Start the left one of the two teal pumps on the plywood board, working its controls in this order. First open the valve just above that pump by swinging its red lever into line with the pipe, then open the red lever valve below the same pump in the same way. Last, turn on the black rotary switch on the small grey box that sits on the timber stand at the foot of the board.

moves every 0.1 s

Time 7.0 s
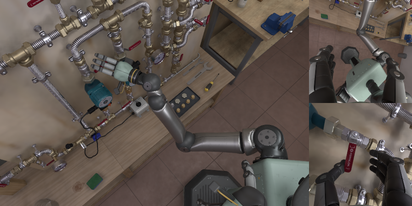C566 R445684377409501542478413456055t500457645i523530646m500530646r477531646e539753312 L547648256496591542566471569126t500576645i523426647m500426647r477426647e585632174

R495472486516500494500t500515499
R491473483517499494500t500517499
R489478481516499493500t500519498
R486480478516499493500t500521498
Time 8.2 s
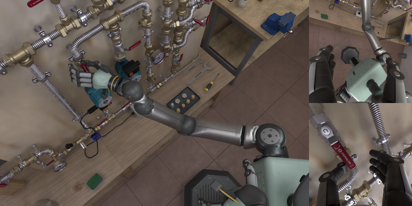C566 R429672362410499543460463416047t500466646i523530646m500531646r477531646e538741326 L548648257496591542566471569126t500576645i523426647m500426647r477426647e586632173

R495504479502499498500t500522494
hold
hold
R502502489t500523493
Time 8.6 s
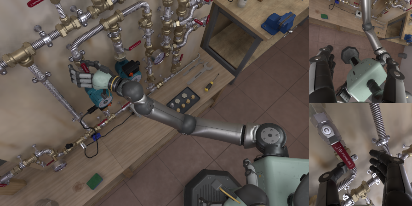C566 R429672362410499543460466415048t500465646i523530646m500531646r477531646e538742326 L548648257496591542566471569126t500576645i523426647m500426647r477426647e586632173

R509502499t500524493
R513501503t500523493
R519500501e504510501
R531500487t500515494e507516501
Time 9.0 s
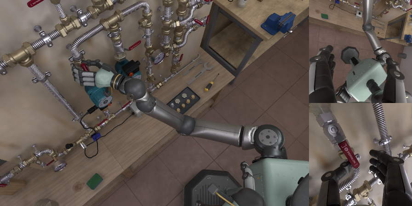C566 R432673364409500542461466414037t500476644i523530646m500531646r477531646e539745327 L546649255497590542566470569126t500576645i523426647m500426647r477426647e586632173

R540504473t500511495
R540514471495501502500t500503498
R535526480490501504500t500487504
R526539487487500505500t500483505
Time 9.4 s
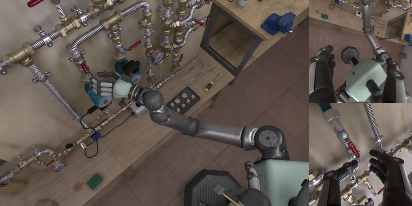C566 R448676355409499542461462416027t500485640i523530646m500531646r477531646e545756330 L548648255496590543567471569126t500576645i523426647m500426647r477426647e586632174

R518546492487500505500t500484504
R512551493487500505500t500490502e522540483
R508549492488500505500t500495501e522538477
R504548492488500506500
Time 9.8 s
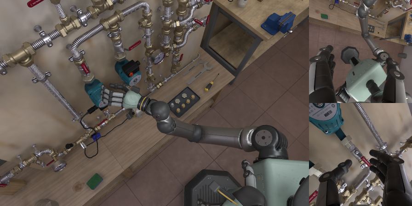C566 R454699352409500542466442426044t500469644i523530646m500530646r477531646e555772324 L547649256496591542566471569126t500576645i523426647m500426647r477426647e585632174

R500549492488501506500
R497549493489501505500
R495549493489500505500
R493549493488500506500
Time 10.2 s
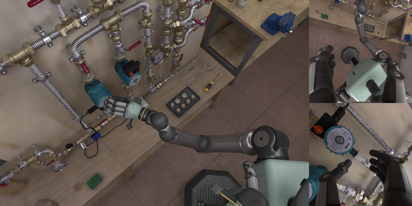C566 R453720349409500542471427438044t500468645i523530646m500531646r477531646e565785314 L547648255496590542566470569126t500576645i523426647m500426647r477426647e585632174

R492549492488500506500
R492547492489500505500
R491547490489500505500
R490547490488500506500
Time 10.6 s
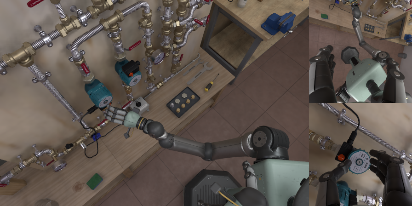C566 R449738346409500542477417450044t500468645i523530646m500530646r477531646e574791306 L547648255496590542566470569126t500576645i523426647m500426647r477426647e585632174

R489546490488500506500
R488546489489500505500
R489542489490500505500
R494527493493500503500
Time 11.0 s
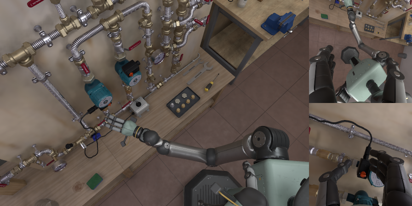C566 R443761341409500542485407467044t500468645i523530646m500531646r477531646e578793299 L547648255496590542566470569126t500576645i523426647m500426647r477426647e585632174

R499508498
hold
hold
hold
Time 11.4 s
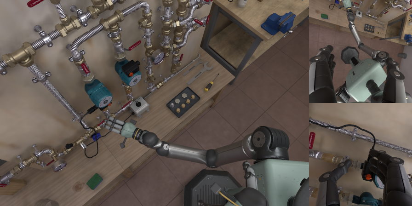C566 R442763340409500542485406469044t500468645i523530646m500530646r477531646e578794298 L547648255496590542566470569126t500576645i523426647m500426647r477426647e585632174

hold
R502498500
R502497500e498499496
hold
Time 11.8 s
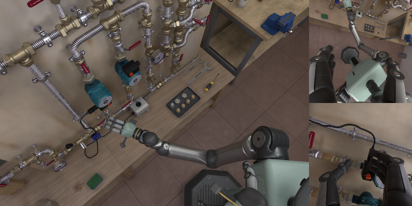C566 R442763341409500542485406469044t500468645i523530646m500530646r477531646e578794298 L547648255496590542566470569126t500576645i523426647m500426647r477426647e585632174

hold
hold
hold
R501502499 L502502500e499503501
R501507499e499507500 L502508500e499508501
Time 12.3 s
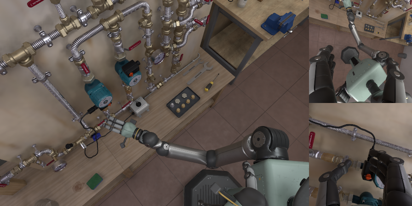C566 R442764340409500542485406469044t500468645i523530646m500531646r477531646e578794297 L547649255496590543566470569126t500576645i523426647m500426647r477426647e586632174

R501513499e499513501 L502513499e498514501
R501517500e499517501 L501518499e499518501
R501522500e500520500 L501523500e503519503
R501524500e500521500 L502526500e502520503
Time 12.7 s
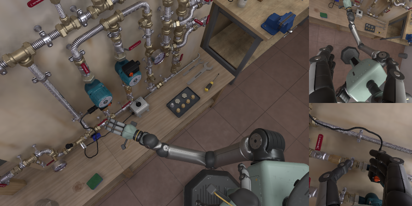C566 R442771340409500542485406469044t500468645i523530646m500530646r477531646e578801297 L547657255496590543566470569126t500576645i523426647m500426647r477426647e587639175

R502523500e500522500 L502525500e499522501
R502522500e499522501 L502523500e497523500
R501521499e499522501 L502522499e497523500
R501522499e499522500 L502523499e497523500
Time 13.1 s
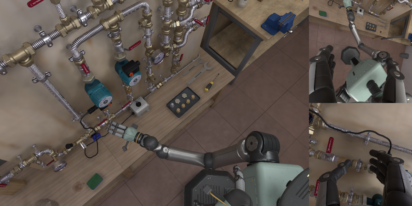C566 R442783340409500542485406469044t500468645i523530646m500531646r477531646e579811297 L547668255497591542566470569126t500576645i523426647m500426647r477426647e587649175

R501521500e499521500 L501522499e497523500
R501521500e499522500 L501522500e497523501
R501521500e499521500 L502522500e497522501
R501521500e499522500 L502523500e498523501
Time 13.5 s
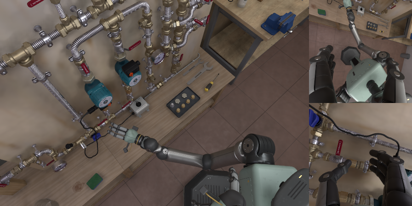C566 R442792341409500542485406469044t500468645i523530646m500530646r477531646e578821297 L547677255497591542566470569126t500576645i523426647m500426647r477426647e587659175

R501521500e499522500 L502523499e498523500
R501521499e499522501 L502522499e498523500
R501522499e500522501 L502523499e498523501
R501521500e499521500 L501522500e498522501
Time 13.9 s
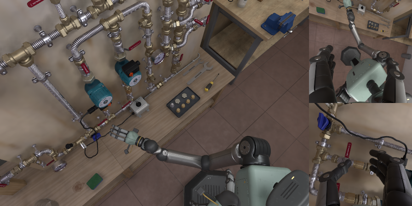C566 R442803340409500542485406469044t500468645i523530646m500531646r477531646e578831297 L547688255497591542566470569126t500576645i523426647m500426647r477426647e587669175

R501521500e499522500 L501523500e498523501
R501518500e498521500 L502519500e498522500
R501515500e497520500 L502515499e491523497
R501509499e498513500 L502509499e491517497
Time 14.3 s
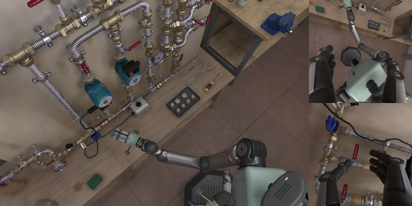C566 R443811341409500542485406469044t500468645i523530646m500530646r477531646e578840297 L547696255496590542566470569126t500576645i523426647m500426647r477426647e586679174

R501504499 L501505499e496508500
hold
hold
hold
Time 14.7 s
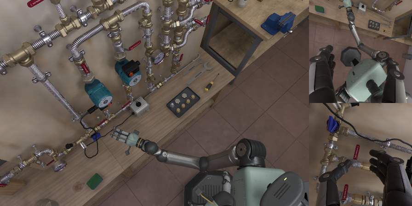C566 R443811341409500542485406469044t500468645i523530646m500530646r477531646e578842297 L548697255496590543566470569126t500576645i523426647m500426647r477426647e586680174

hold
R484504510500508500500
R468508520500516501500
R464507524500520500500
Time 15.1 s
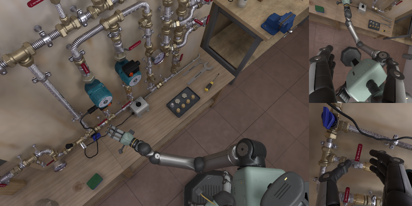C566 R434813346417500555482406472044t500468645i523530646m500530646r477531646e569837296 L547697255496590542566471569126t500576645i523426647m500426647r477426647e585680174

R470505524500520500500
R477501521500519500500
R483500519500518500500 L503499500
R487498514500513500500
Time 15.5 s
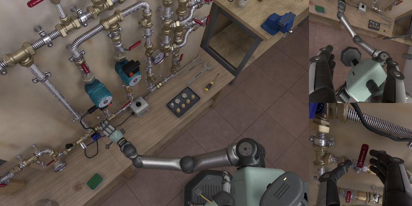C566 R424814355434500575475406477044t500468645i523530646m500530646r477531646e549818294 L547697255496590542566470569126t500576645i523426647m500426647r477426647e586680174

R490499511
R495504508500501499500
R500510505501500498500
R503516502504500495500
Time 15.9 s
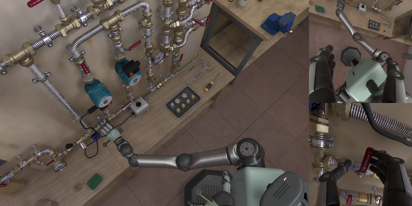C566 R421817358436500577473407477044t500468645i523533647m500531646r477531646e543810296 L547697255496590542566470569126t500576645i523426647m500426647r477426647e586680174

R505519502507500492500
R506522503508500488500
R508525504509499486500i500487499m500498500
R510526506511499485500i500483499m500495500
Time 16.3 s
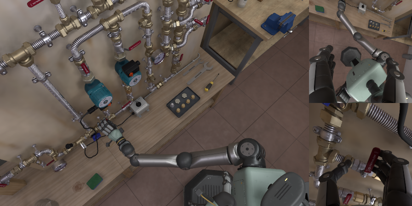C566 R423822360436499577462414467050t500468645i523544647m500536647r477531646e544811298 L548697255496590543566470569126t500576645i523426647m500426647r477426647e585680174

R513526508511500485500i500480498m500493499
R516523511511500485500i500478497m500490499
R519521513511500485500i500477497m500489499
R521518516511501485500i500476496m500487498r500495499
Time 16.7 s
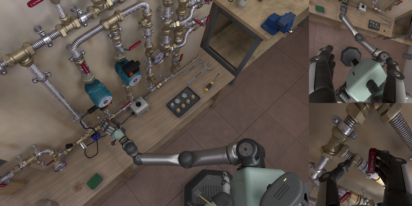C566 R427829363435499576445431452051t500468645i523537647m500537647r477537647e548817301 L547697255496590543566470569126t500576645i523426647m500426647r477426647e585680174

R524515519510501486500i500477495m500486498r500492499
R527511520510501486500i500478495m500486498r500490499e522525512
R528506521511501487500i500481495m500485497r500487499e523524513
R528502520510501488500r500484499e522521515
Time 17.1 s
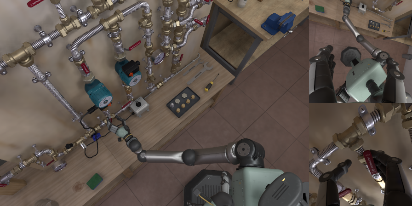C566 R433832368435500576433453443048t500468645i523526646m500534647r477542647e554825305 L547697255497590543566470569126t500576645i523426647m500426647r477426647e586681174

R527499520509501489500m500485497r500480498e521518517
R524497516507501492500i500490497r500477497e517513513
R520497513504501496500i500492497m500485497r500473496
R519498513i500491497m500483497r500471495
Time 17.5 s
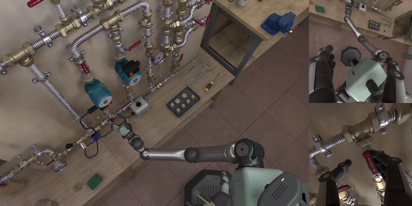C566 R436831371435500576428468439049t500468645i523527646m500535647r477544648e559829310 L546697255497590543566470569126t500576645i523426647m500426647r477426647e586680174

R519499512i500491497m500482496r500468494
R519499512499501502500i500491497m500481496r500466493
Ri500491498m500479496r500463492
Ri500491498m500478495r500461491
Ri500491498r500459490
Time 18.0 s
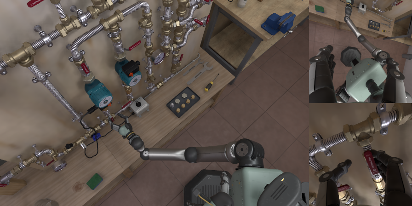C566 R436831371435501576427469439050t500468645i523529646m500536647r477544648e559829310 L546697255497590543566470569126t500576645i523426647m500426647r477426647e586680174

R515499509i500492497m500477494r500457488
R507500502i500492498m500476494r500455487
R501501497i500494498m500477494r500456486
R499502492i500497500m500480495r500459486
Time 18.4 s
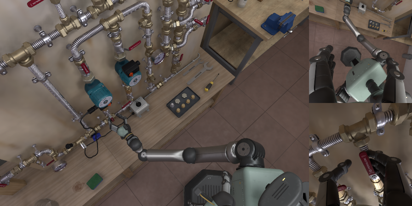C566 R434830369436500577427468440039t500468645i523522645m500525645r477532646e556826308 L547697255496590543567470568126t500576645i523426647m500426647r477426647e586680174

R506504486i500504501m500486496r500463486
R524506479i500508502m500491497
R540508474497499500500m500494498r500470487
R553508481492498497500i500506501m500494497r500468485
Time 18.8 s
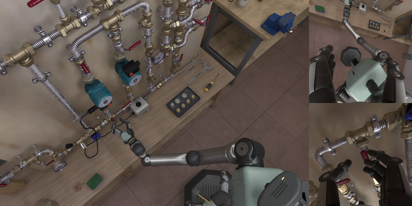C566 R442833362437505577426467441029t500468645i523528646m500515643r477505638e561831304 L547697255497590542566470569126t500576645i523426647m500426647r477426647e586680174

R549506497488497495500m500509502r500499499
R542511511486497492500m500514503r500524510
R535515519486497491500m500514503r500529511
R532514526486498490500r500522507
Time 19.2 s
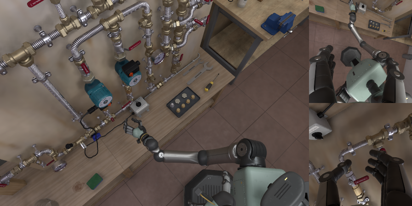C566 R459839367435528571425465445042t500468645i523530646m500528646r477522645e577841307 L547697255496591542566470569126t500576645i523426647m500426647r477426647e585681174

R531512529486498490500m500504501
R531511532486498491500r500505501
R529512535486498491500
R525512536486498491500
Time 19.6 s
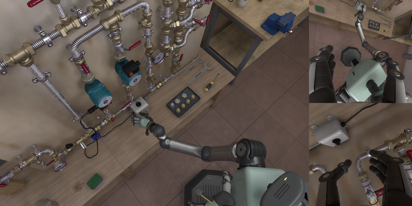C566 R471845381439551560421465450044t500468645i523530646m500530646r477530646e583844314 L548697255496590542566471569126t500576645i523426647m500426647r477426647e585681174

R522513538486498490500
R519513538486498490500
R517512539486498490500e480488510
R514512540486498490500
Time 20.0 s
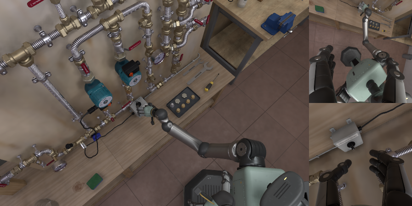C566 R479852398446571546418467454044t500468645i523530646m500530646r477530646e579841319 L547697255496590542566470569126t500576645i523426647m500426647r477426647e585680174

R510509532489498492500
R505503516494499497500
hold
R501498498
